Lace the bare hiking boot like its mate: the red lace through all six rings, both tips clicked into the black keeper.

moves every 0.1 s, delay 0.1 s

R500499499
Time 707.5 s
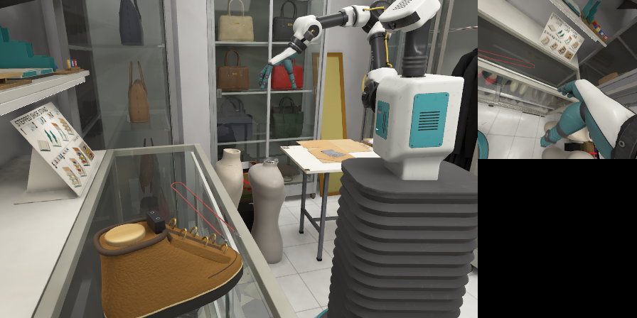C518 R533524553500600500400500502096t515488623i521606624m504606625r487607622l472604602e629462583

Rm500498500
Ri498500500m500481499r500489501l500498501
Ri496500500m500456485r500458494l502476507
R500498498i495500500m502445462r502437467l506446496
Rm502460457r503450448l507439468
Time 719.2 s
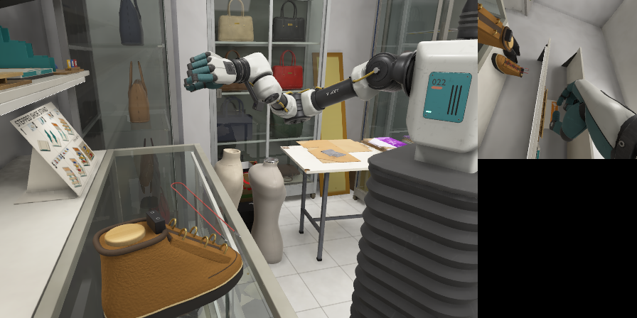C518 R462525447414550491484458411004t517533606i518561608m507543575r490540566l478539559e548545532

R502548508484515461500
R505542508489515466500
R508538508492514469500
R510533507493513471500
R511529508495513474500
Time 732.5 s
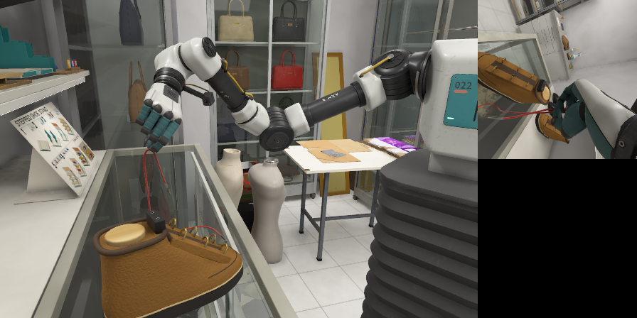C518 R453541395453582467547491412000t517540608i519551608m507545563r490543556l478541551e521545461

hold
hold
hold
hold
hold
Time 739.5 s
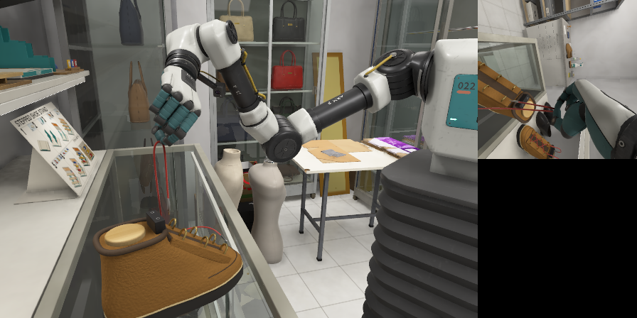C518 R462536380447576463557500418000t517540608i519551608m507545563r490543556l478541551e523548447

R501515501
R502514500
R502513500
R502512500
R502512500
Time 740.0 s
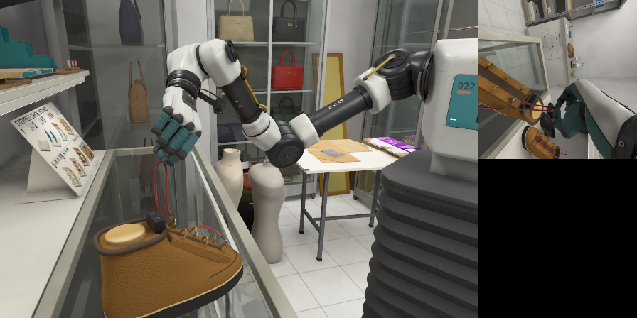C518 R462544380446576463557500418000t517540608i519551608m507545563r490543556l478541551e525552450

R502513500
R502515500
R502516500
R502517500
R502516500
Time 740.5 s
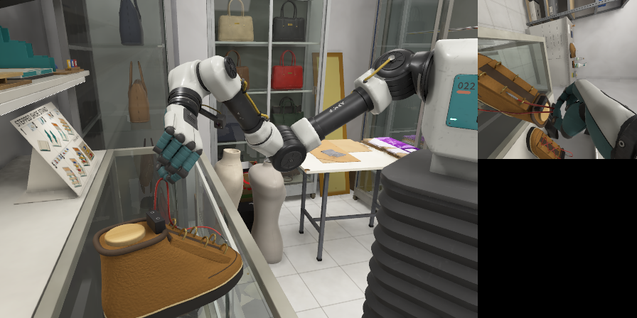C518 R462553380447576463557500418000t517540608i519551608m507545563r490543556l478541551e527556453

R502516500
R502516500
R502516500
R502516500
R502516500500500501500
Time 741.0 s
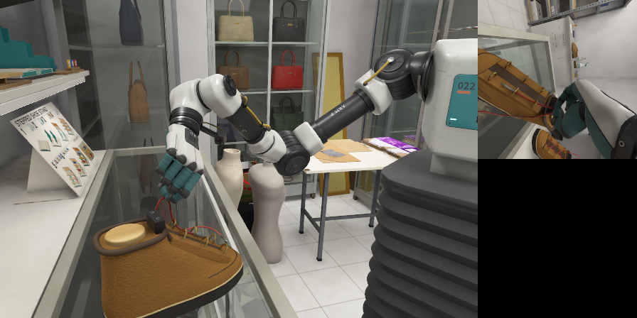C518 R462562380446576463557500418000t517540608i519551608m507545563r490543556l478541551e530560455

R501516499
R501515499499500502500
R500514498497500505500
R500513499496500507500t504525480
R500507499497500505500t503519486i504485487m500500502r500499502l500499501
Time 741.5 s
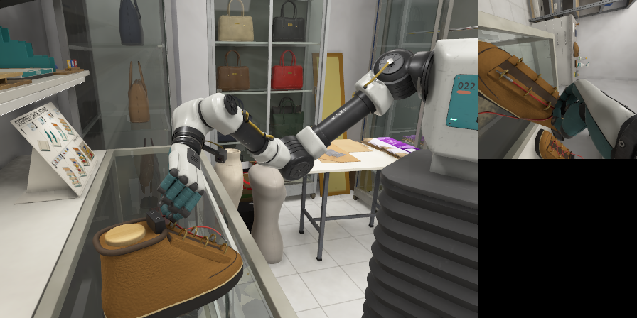C518 R462570380441571460557501418000t517540608i519551608m507545563r490543556l478541551e534564458

Rt501505494i501498495m500497504r500498507l501498506
Rt500494498i499509499m499499506r500498506l501498505
Rt500492499i499510500m499500505l500499503
Rt500492501i499510501m500500504r500500502l500500502
Rt500496501i499504501m500500502r500500502
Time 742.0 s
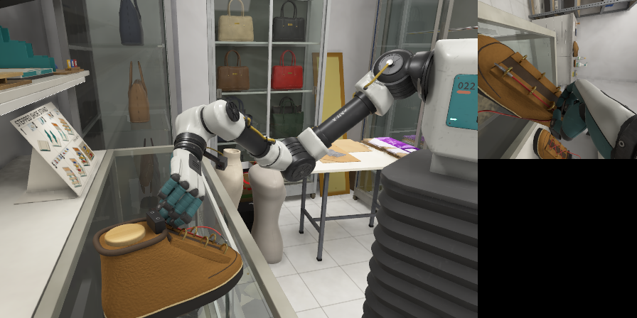C518 R462570379441570460557500418005t518533606i518562608m506543571r490541563l478539557e534565458

Rm500500502r500500502
R502497501t500501500i500499500m500501503r500500502l500500502
R505492503t500501500m500500502r500500502
R509487505m500500502
R513491507501498501500l501500501
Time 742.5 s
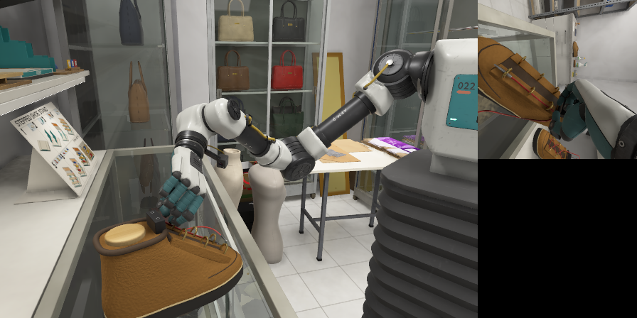C518 R463568381441570460557501418005t518533606i518562608m506543573r490541565l478539559e534564460

R516498509501496502500
R516505510502495503500
R515507509502495503500
R509504505
R504501501
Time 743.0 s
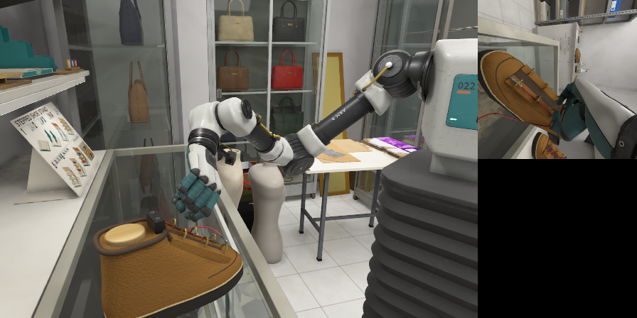C518 R469569385441569457562505422004t518533606i518562608m506543574r490541566l479539559e536565469

hold
hold
hold
hold
R497503500497498500500
R493509498495496499500
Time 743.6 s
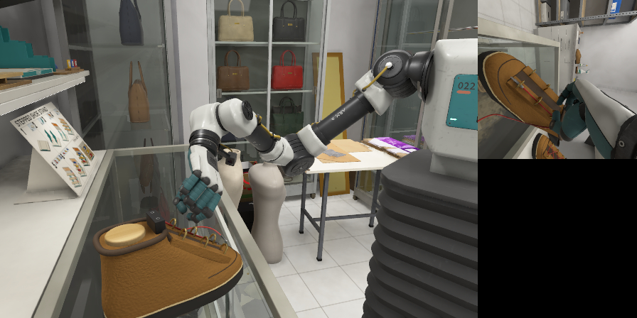C518 R469570385442568456563504422004t518533606i518562608m506543574r490541566l479539559e536565469

R492511497496497499500
R494509496
R497506496499500500500
R499503497
R500501498
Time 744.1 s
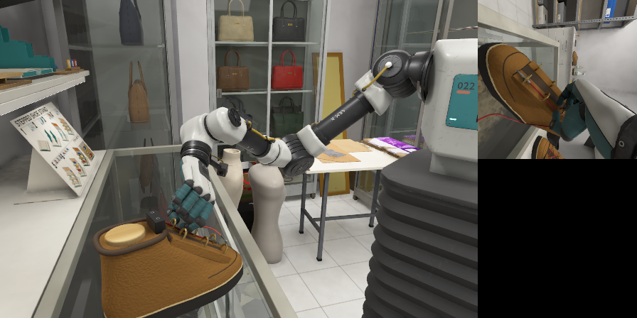C518 R466575383444567452565500424004t518533606i518562608m506543574r490541566l479539559e536565467

hold
hold
hold
R501499500
R501500500t500504500i501495500
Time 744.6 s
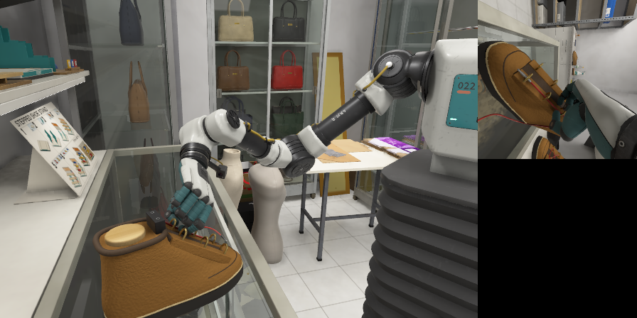C518 R465575383443567452565500424004t518533606i518562608m506543574r490541566l479539559e536565467

hold
Ri500495500
R500499499i500496500
Ri500496500
Rt500501501i501496501
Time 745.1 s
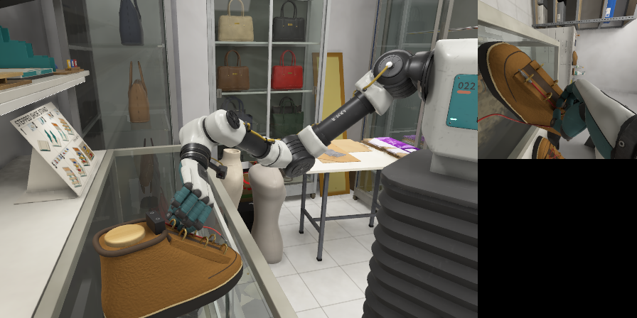C518 R465576383444567452565500424000t518537606i519554607m506543574r490541566l479539559e536565467

Rt500502500i500496500
Rt500504500i500496500
Rt500504500i501496499
Rt500505500i501496499
Rt500501499i500499499
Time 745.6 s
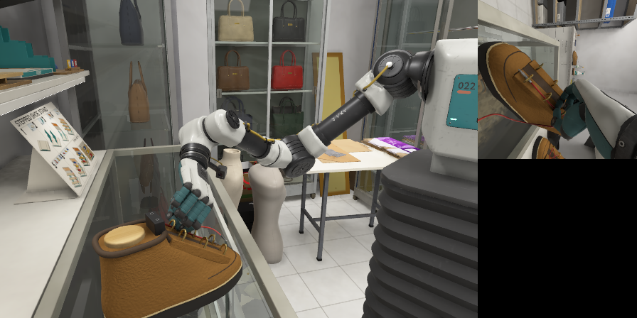C518 R465576383443567452565500424000t518539607i519552608m506543574r490541566l479539559e536565467

Rt501510493i501490493m500500499r500500499l500500499
Rt503519486i504482486m500500497r500500497l500500497
Rt504525481i505477481
R502498500m500500497r500500497l501500497
R504495501m500500497r500500497l501501498
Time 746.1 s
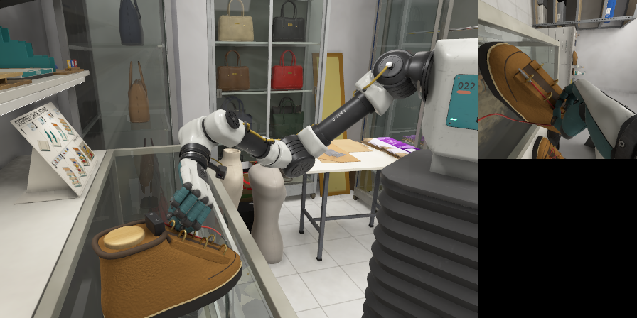C518 R465576383444567452565500424000t518540607i519551608m506543571r490540563l479539557e536565467

R507491503t504525480i505477480m500500497l501501498
R510485505t504522483i505480483m500500497r500500497l500500498
R511481506t503519487i504483487m500500497l500500498
R504476501501502498500t502514491i503487490m500500497r500501497l500500498
R496472495503504496500i503488491m500500497l500500498
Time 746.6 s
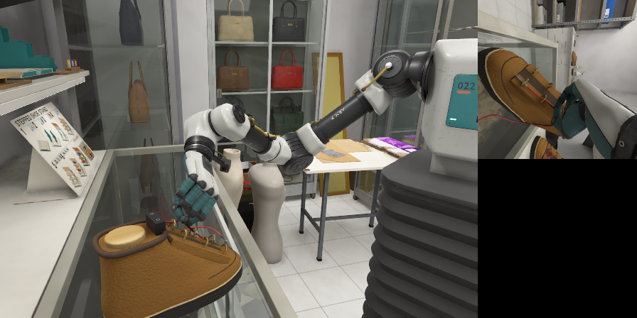C518 R468569385444568453564500423000t517539608i519551609m507543566r491541559l479540553e535563471

R490469490504505495500m500500497r499501498l500501498
R490469489504506495500m500501498r499501498
R495465491504505496500l500501499
R503459494503504498500m500502499r500501499l500501499
R511452497501502499500t502516489i503486489r500501499l500501500
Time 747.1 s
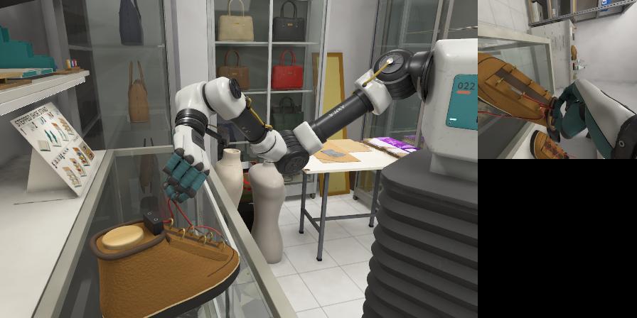C518 R464556381446575462558500418000t518539608i519551609m507544563r490542556l478541551e529558456

R519453499t503519487i504483487
R523465495t502515490i503487490
R525479490501500500500t502514491i503488491r500501500
R521496488
R515507489
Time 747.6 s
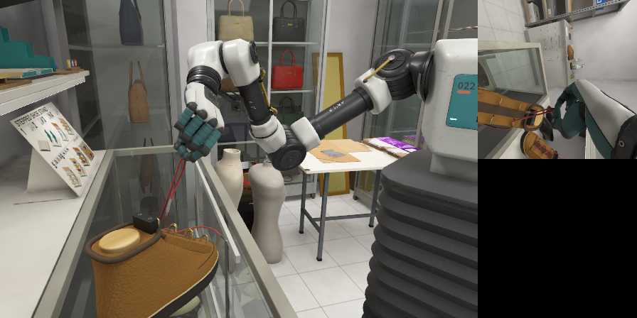C518 R475539378446575463557501418000t518539608i519551609m507546562r490543556l478542551e527556450

R509515494
R504514498
R502509500
hold
hold
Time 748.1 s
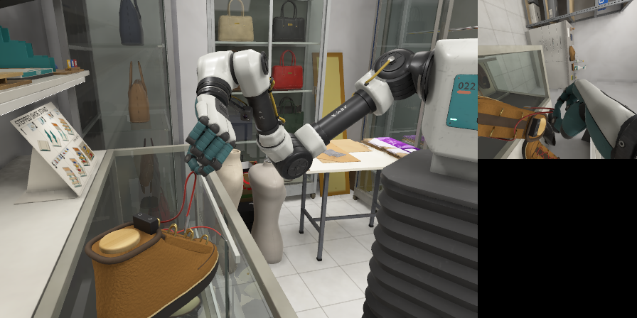C518 R477545376446576463557501418000t518539608i519551609m507546562r490543556l478542551e530560450

hold
hold
hold
hold
R502498499
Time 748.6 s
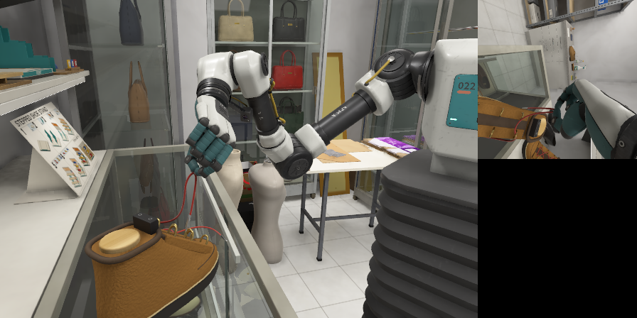C518 R477545376446576463557501418000t518539608i519551609m507546562r490543556l478542551e530560450

R502498499
hold
hold
hold
hold
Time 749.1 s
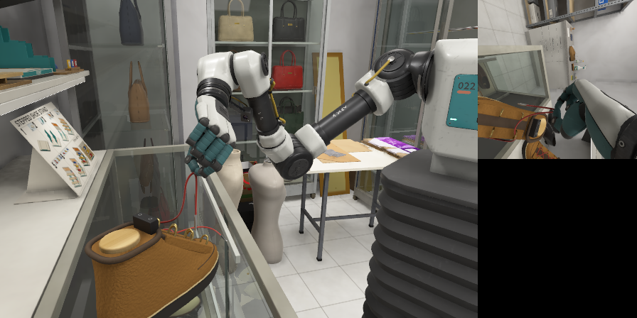C518 R477545376446576463557501418000t518539608i519551609m507546562r490543556l478542551e530560450

hold
hold
hold
hold
hold
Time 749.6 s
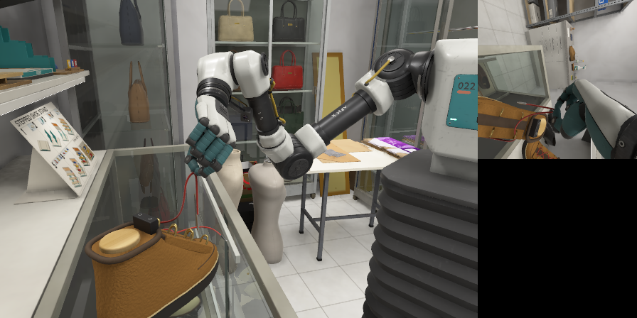C518 R477545376446576463557501418000t518539608i519551609m507546562r490543556l478542551e530560450

hold
hold
B499498502
B497493507
B494486513
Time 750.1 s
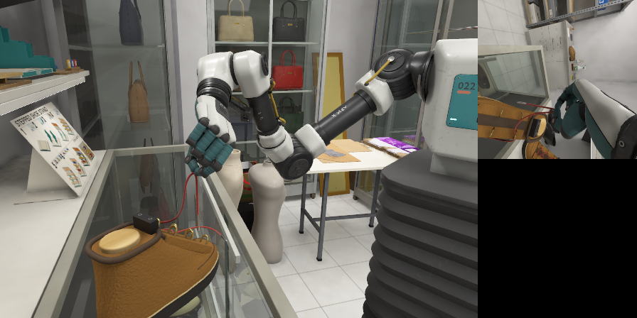C518 R477545375446576463558501418000t518539608i519551609m507546562r490543556l478542551e530560450

B491480518
B489475522
B487470526
B486466530
B485464533
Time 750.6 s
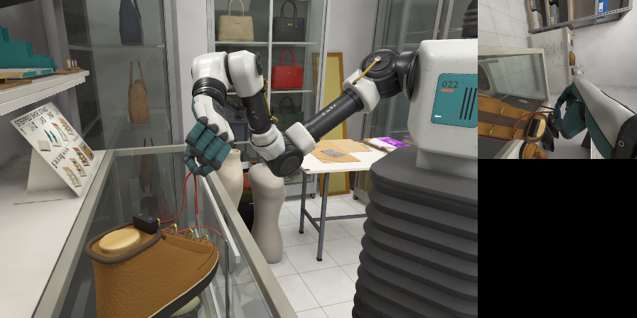C518 R476545377450576458565501424000t518539608i519551609m507546562r490543556l478542551e521560456

B484462535
B483460537
B483459537
B484460536
B485462534
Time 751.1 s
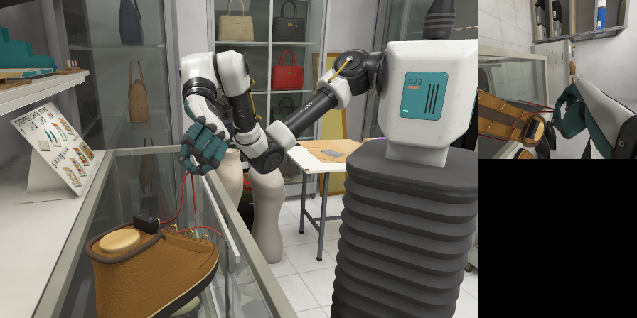C518 R474545378456576452575501433000t518539608i519551609m507546562r490543556l478542551e509560462

B485465532
B486468529
B488473525
B490477521
B493483516
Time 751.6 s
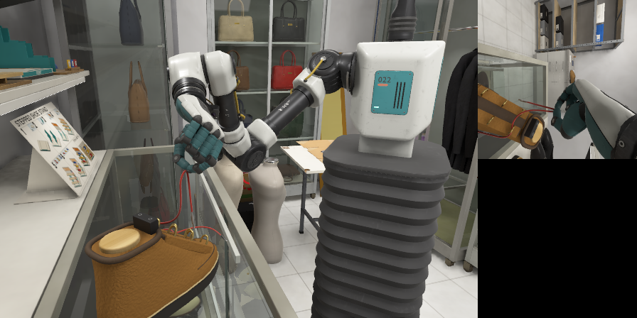C518 R473545379461576447581501442000t518539608i519551609m507546562r490543556l478542551e499560466

B495489510
hold
hold
hold
hold
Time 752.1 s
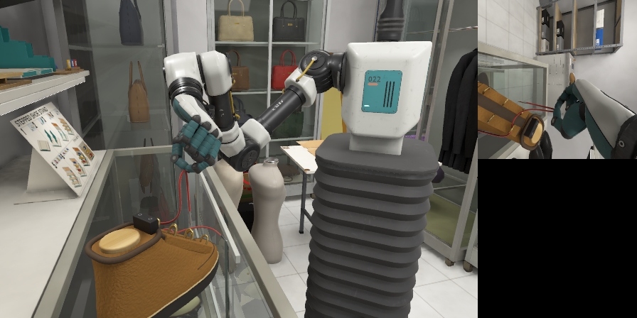C518 R473545379462576447582501443000t518539608i519551609m507546562r490543556l478542551e497560466

hold
hold
hold
hold
hold
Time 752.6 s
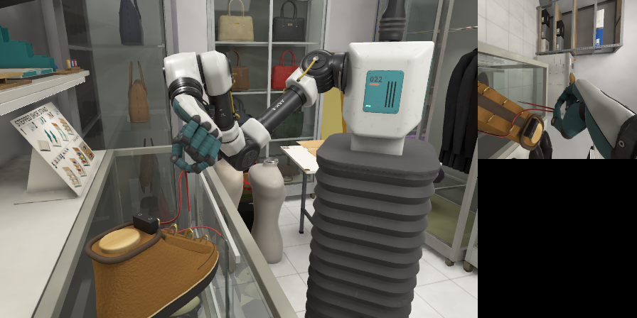C518 R472545379462576447582501443000t518539608i519551609m507546562r490543556l478542551e497560467

hold
hold
hold
hold
hold
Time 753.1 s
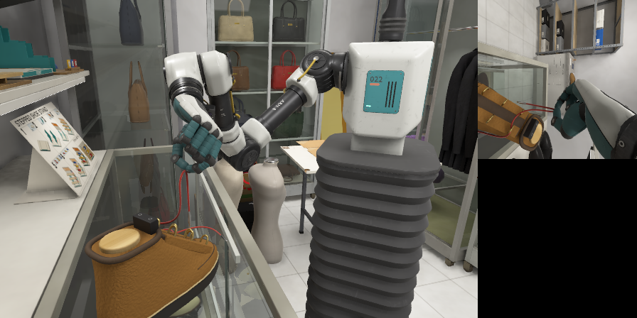C518 R473545379462576447582501443000t518539608i519551609m507546562r490543556l478542551e497560467

hold
R498502503
R495506505500501499500
R496509505
R499508503
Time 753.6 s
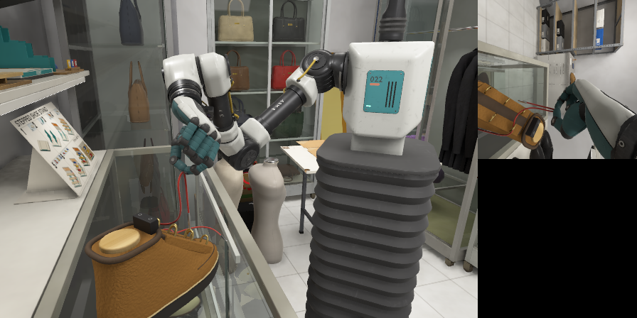C518 R471547380462576447582500442000t518539608i519551609m507546562r490543556l478542551e496560470

R501507501
R502507500
R502507499
R502507500
R502508501
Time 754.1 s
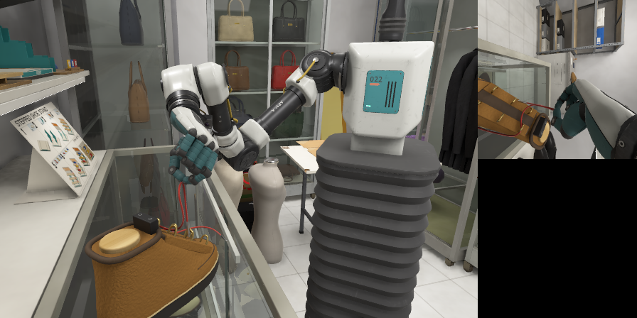C518 R471552380463576447582500442000t518539608i519551609m507546562r490543556l478542551e497562472

R502510501
R501511500
R501512500
R502512500
R502511501
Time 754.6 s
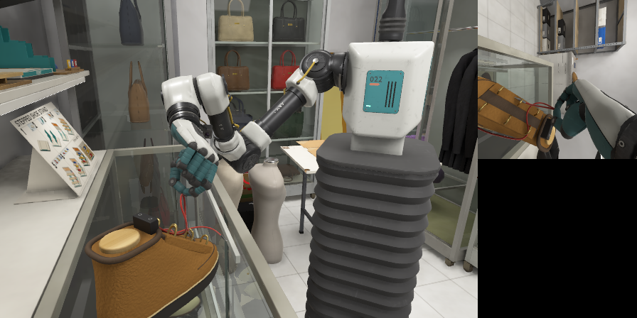C518 R471558380463576447582500442000t518539608i519551609m507546562r490543556l478542551e499565474

R502513501
R502515502
R502515502
R502515503
R501515502
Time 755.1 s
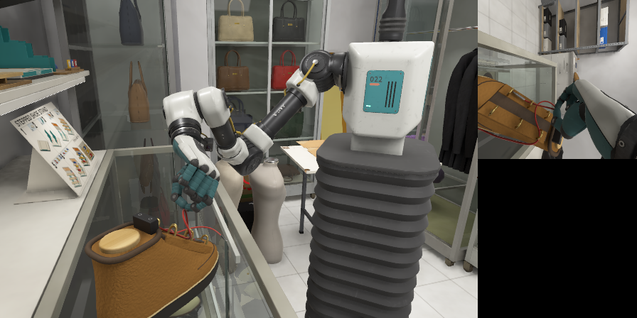C518 R471567381463576447582500442000t518539608i519551609m507546562r490543556l478542551e501568478

R501515502
R501515502498500501500
R501515501497500502500
R501514500495500503500
R500512499494500504500i503488491
